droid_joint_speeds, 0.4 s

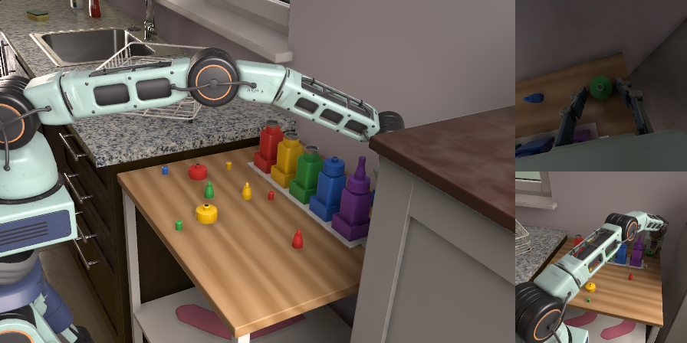R joints 24 74 -5 39 23 44 -37, 782 -295 31, 45 0 -89, 0 -100 0, 66. Torso joints 401. Base. Camera -85 -1015 700, 47 75 -46, 86 -51 5

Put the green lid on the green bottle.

[0.00, 0.01, 0.00, 0.00, 0.00, 0.00, 0.00, 0.68, 0.000, 0.000, 0.000, 0.000]
